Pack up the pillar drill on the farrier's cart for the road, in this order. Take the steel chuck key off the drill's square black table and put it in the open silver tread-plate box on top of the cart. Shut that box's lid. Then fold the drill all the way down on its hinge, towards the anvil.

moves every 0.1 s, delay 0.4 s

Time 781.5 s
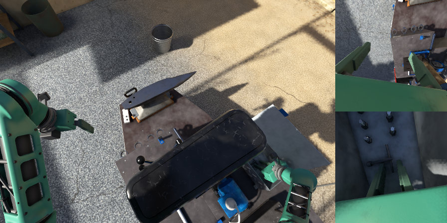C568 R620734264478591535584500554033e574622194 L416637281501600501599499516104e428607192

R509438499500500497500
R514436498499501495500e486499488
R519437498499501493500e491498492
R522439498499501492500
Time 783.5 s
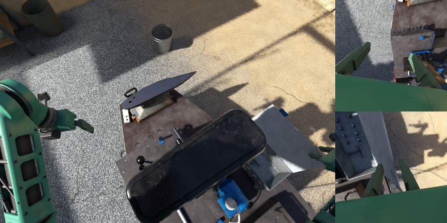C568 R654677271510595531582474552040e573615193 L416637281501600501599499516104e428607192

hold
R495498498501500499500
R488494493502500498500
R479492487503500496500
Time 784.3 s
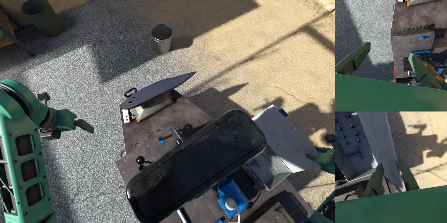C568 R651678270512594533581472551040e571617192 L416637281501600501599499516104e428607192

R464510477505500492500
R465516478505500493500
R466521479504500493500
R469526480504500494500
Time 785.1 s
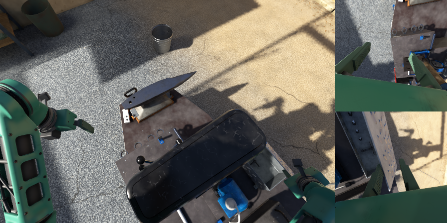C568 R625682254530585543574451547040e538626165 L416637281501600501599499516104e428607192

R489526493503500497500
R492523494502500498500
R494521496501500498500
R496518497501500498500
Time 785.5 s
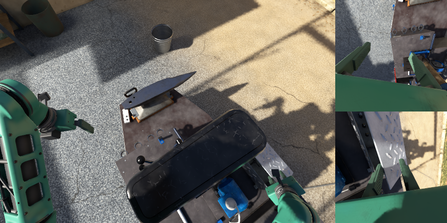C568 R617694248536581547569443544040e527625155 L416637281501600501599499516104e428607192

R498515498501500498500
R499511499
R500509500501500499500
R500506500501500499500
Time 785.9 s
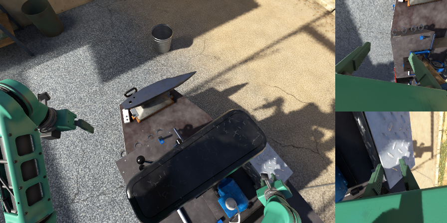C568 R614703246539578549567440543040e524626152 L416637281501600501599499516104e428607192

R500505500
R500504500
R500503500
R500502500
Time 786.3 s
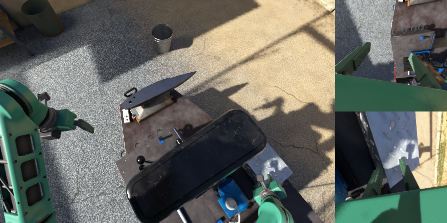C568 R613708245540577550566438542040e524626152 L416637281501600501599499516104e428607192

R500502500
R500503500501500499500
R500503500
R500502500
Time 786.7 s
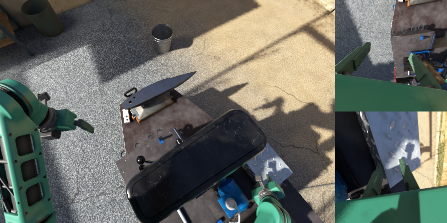C568 R613710245540577550566438542040e524627152 L416637281501600501599499516104e428607192

R501502500
R500503500
R500504500
hold
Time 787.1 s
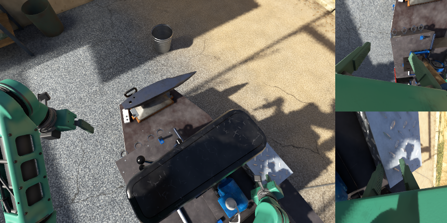C568 R613711245541576551566437541040e524627152 L416637281501600501599499516104e428607192

R500502500
hold
hold
hold
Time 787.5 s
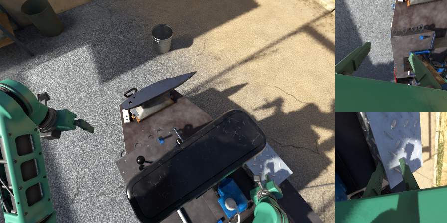C568 R613712245541576551566437541040e525627152 L416637281501600501599499516104e428607192

R495492494 L497500502500503506500
R492483490499499499500 L493500505500506513500
R493472491497494493500 L490499507501508521500
R500466500495488486500 L488496509502509525500
R510460513492482476500e495495493 L486492511502510529500e497506501
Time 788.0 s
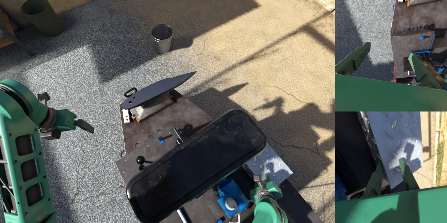C568 R613712245541576551566437541040e525627152 L416637281501600501599499516104e428607192

R519458524490478469500e505503496 L484488511501511531500e497506502
R524454531489477464500 L484483510500510532500
R524450532489478463500 L483479508500509533500
R522446532490480462500 L483476506499507533500
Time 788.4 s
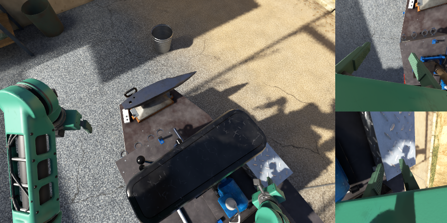C568 R611703243544574551556433548040e520624147 L412637283477597503597523506104e427608192

R519445532490481462500e505501502 L483476503498505533500e498505500
R517442532491482461500e505500504 L483473499497503533500e498506501
R514441530491483461500 L483471497495502533500
R510444527492485463500 L484470494494500534500
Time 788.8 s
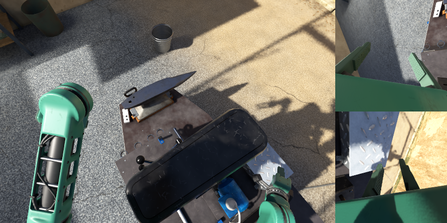C568 R619684253558558557505427568040e523624147 L406629287439578509578562494104e426608193

R506448523494488467500 L487470492494498534500e499503499
R503455518495490472500 L490469489493496534500e499507499
R502463514496492477500e503498505 L492469488492495532500e500506499
R501472510497494482500e503495505 L495471487492494530500e500505498
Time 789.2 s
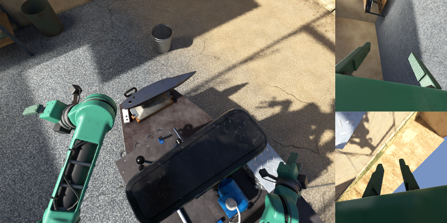C568 R626661266567532567453448571040e526625149 L399619287411544511543589487104e425609193

R500479508498495485500e501499503 L498474487492493528500e500504497
R499481506498496487500e501499502 L501474486492492528500e500503498
R499482506499496488500e501502501 L504474485492490529500e500503497
R498482506498495488500 L508474484492489531500
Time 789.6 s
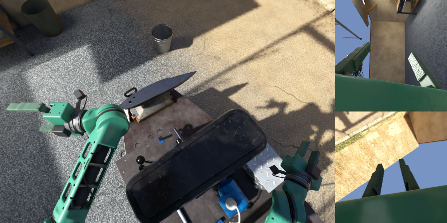C568 R627643273565511575428478565040e528625152 L395608283400502505501598479104e424611192

R498484505498495489500 L512474483492488531500
R497481505498494487500 L515475483493487531500e501509494
R496479506498494484500e501495503 L518479483493485530500e502514493
R493465508498492477500 L521478483494484530500
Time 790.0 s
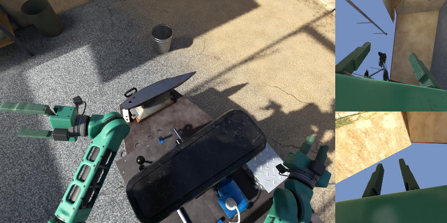C568 R627636276562501578422494562040e529625153 L395597278407464497467588466104e424613191

R490453509497490469500 L524479483496484530500
R485449507496487463500 L527482482497483530500
R480449504497485460500 L529482483499483529500
R475448497498481460500 L530482483501482529500
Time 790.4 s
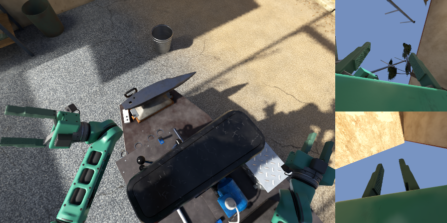C568 R626629278556492582418510557040e530618155 L401589272431428488442564450104e425616188

R470449490499479461500 L531482484503483529500
R464449481501476464500 L532482483504482529500
R460450475503474469500 L533483484505482529500
R458451470504473475500 L533484484507482528500
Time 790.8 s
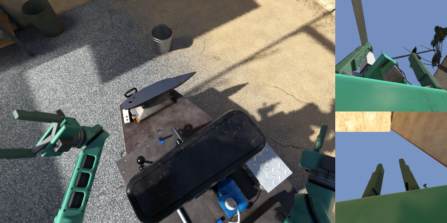C568 R621610281534474591424550542040e531616159 L411581265469407481436536432104e426618185

R456451468506474479500 L532484485508483528500
R455453465507474482500 L531485487509484528500
R454455463507474483500 L529488488509484528500
R456457461507475485500 L526491491508485525500
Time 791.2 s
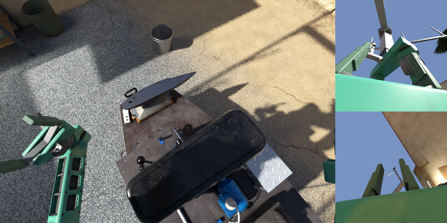C568 R607590275490467594447582523040e534617164 L423574258512404474444515419104e429620182

R457460460508475486500 L522493493507487522500
R460464460508476488500 L518495495506488519500
R465469463507478489500 L515496496506490517500
R471475466505482491500 L512498497505491514500
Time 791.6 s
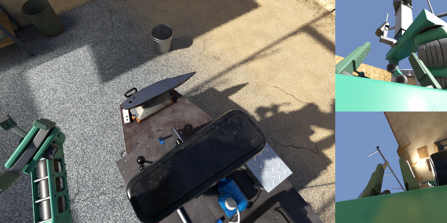C568 R590572261451468581464592514040e540617167 L436568253553420471460506409104e433621181

R477480471504485493500 L510498499504493512500
R484487480503489496500 L506499500502495508500
R492493490502494498500
hold
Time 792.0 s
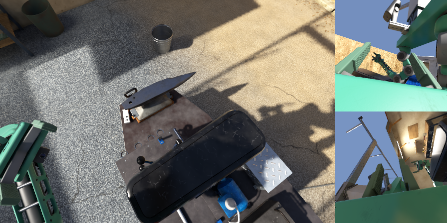C568 R575558246424473559476596513040e547617171 L443566250577440477475505403104e435621181

hold
hold
B500500501
B501497506
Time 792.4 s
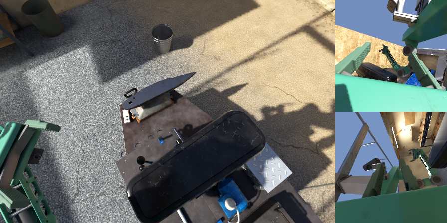C568 R568552238414476546480597513040e550617172 L446565250585451481481506402104e435622182

B503493516
B505488527
L501500500 B507483538
B510479547
R501500500 B512475556
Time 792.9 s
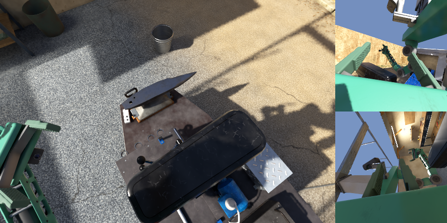C568 R568552238414476546480597514040e550617172 L446565250585451480481506402104e436622182

B513472564
B514469571
B516467576
B517465580
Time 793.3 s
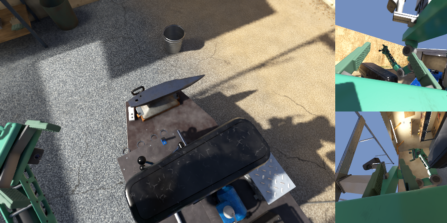C568 R568552238414476546480597514040e550617173 L446565250585451481481506402104e436622182

B518465582
B518465582
B517465581
B516465579
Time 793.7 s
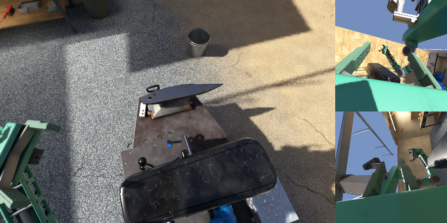C568 R568552238414476546480597514040e550617173 L446565250585451481481506402104e436622182

B516467575
B515469571
B513473563
L499500500500500500500 B511476556
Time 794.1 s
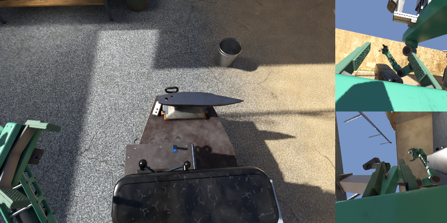C568 R568552238414476545480597514040e550617172 L446565250585451481481506402104e436622182

B509479547
L500500500 B507484537
B505488527
B503493516
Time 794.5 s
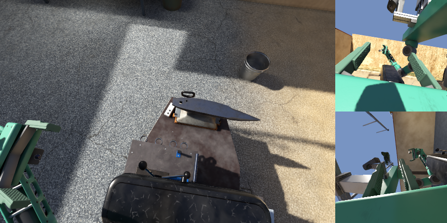C568 R568552238414476545480597514040e550617173 L446565250585451481481506402104e435622182

hold
hold
B500500500
R500501500 L500502500
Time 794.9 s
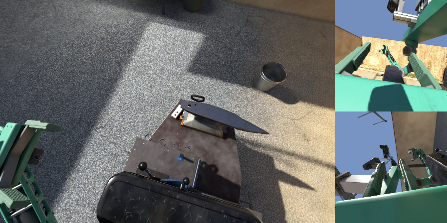C568 R568552238414476545480597514040e550617172 L446565250585450481481506402104e436622182

R500505500e500505500 L500505500e500505500
R500511500e500511500 L500510500e500511500
R500516500e501516500 L500515500e500516500
R500519500e500519500 L500520500e500519500
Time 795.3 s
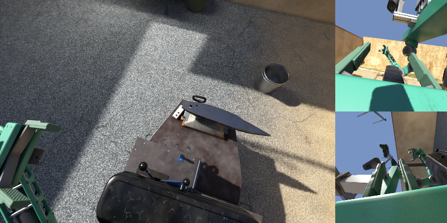C568 R568552238414476546480597514040e550617172 L446565250585451481481506402104e436622182

R500524500e499522500 L500524500e500522499
R500528500e498525499 L500528500e501524499
R500528500e499526500 L500528500e500525499
R500526500e500525500 L500526500e500525500
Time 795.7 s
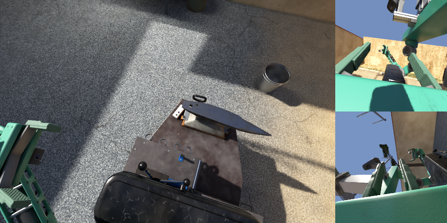C568 R568553238414476546480597514040e550617172 L446566250585451481481506402104e436622182

R500523500e501524500 L500523500e500525500
R500524500e500524500 L500524500e500525500
R500525500e500525500 L500525500e500525500
R500525500e500525500 L500525500e500525500
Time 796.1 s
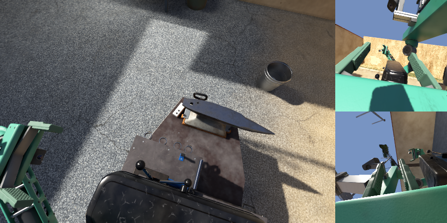C568 R568554238414476546480597514040e550617172 L446567250585450481481506402104e436622182

R500524500e501525500 L500524500e500525500
R500524500e501525500 L500524500e500525500
R500525500e500525500 L500524500e500525500
R500525500e500525500 L500524500e500525500
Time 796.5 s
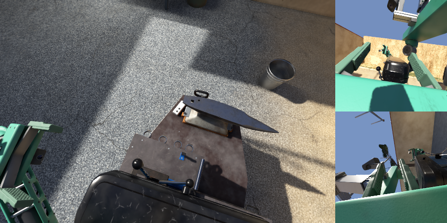C568 R568554238414476546480597514040e549617172 L446567250585450481481506402104e436622182

R500524500e500524500 L500524500e500524500
R500523500e500524500 L500524500e500524500
R500524500e500524500 L500525500e500524500
R500524500e500524500 L500524500e500524500
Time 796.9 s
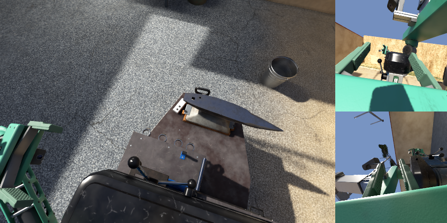C568 R568554238414476546480597514040e550617172 L446567250585450481481506402104e436622182

R500524500e500524500 L500524500e500524500
R500523500e500524500 L500523500e500524500
R500524500e500524500 L500523500e500524500
R500524500e500524500 L500523500e500524500
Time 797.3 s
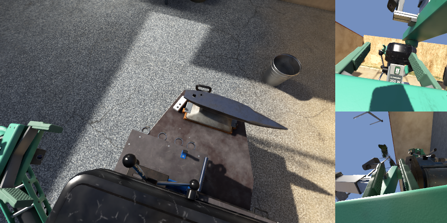C568 R568554238414476546480597514040e550617172 L446567250585450481481506402104e436622182

R500523500e500524500 L500523500e500524500
R500520500e501522501 L500521500e500523500
R500516500e502520501 L500517500e500521501
R500512500e502515501 L500512500e500515501
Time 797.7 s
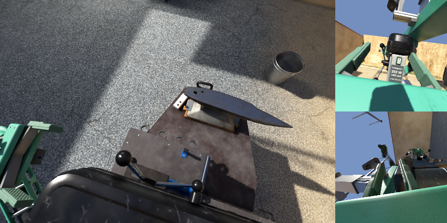C568 R568554238414476546480597514040e550617172 L446567250585450481481506402104e436622182

R500507500 L500507500e500509500
Le500503500
L500501500
hold
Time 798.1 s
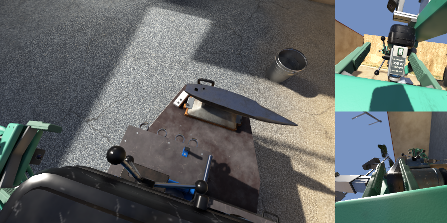C568 R568553238414476546480597514040e550617172 L446566250585450481481506402104e436622182

hold
R490500498500495500460 L505499493500504500500
R479499496500490500500 L512496486500509500500
R468497494500485500500 L518494479500513500500
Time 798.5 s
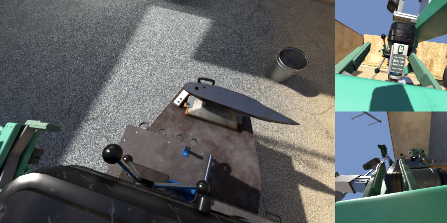C568 R568552238414476546480597514040e550617173 L446565250585450481481506402104e436622182

R462497493500483500500 L521493476500515500500
R460497492501484500500 L524493477500513500500
R462498493500487500500 L526492480500509500500
R466499495500492500500e493500497 L526493484500504500500e494500484
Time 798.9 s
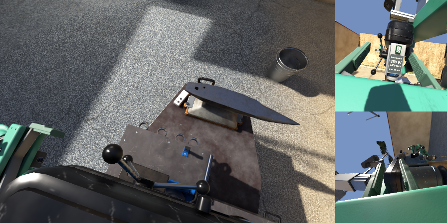C568 R563552237411476538479597512040e550617173 L449564247583450474474506404104e435622181

R471500497e485497489 L524495488e495501486
R477500498500499500500 L520496492500500500500e495500489
R482500499 L515497494e495496491
R489501500 L509499497e497498494
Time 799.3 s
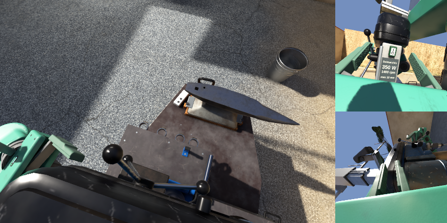C568 R547551234405476519477597508017e547618172 L459561238578450461459506409104e433620176

hold
hold
hold
R500500498 L504500512
